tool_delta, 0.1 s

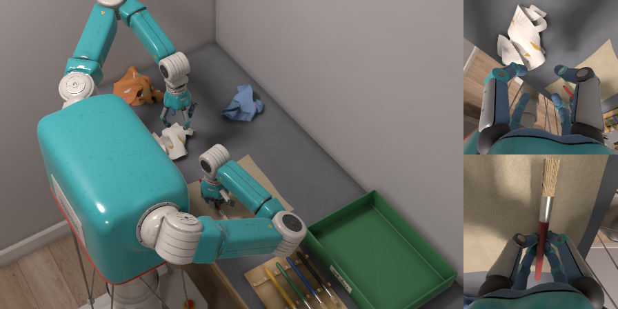R -26 1462 1057, -1 100 2, -98 -2 21, 0, tips 0 -6 123, 6 0 123, 0 6 123, -6 0 123. L -140 1312 1270, 1 100 -1, 84 -1 55, 59, tips 0 37 123, 36 0 123, 0 -36 123, -36 0 123. Base. Camera 1484, 1 76 65, 100 -2 0

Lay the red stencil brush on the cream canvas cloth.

R500500505500500500500t500510494i481500487m500483489r516500490 L500500500500500500501t500500500i501500500m500499500r499500500 B500500500
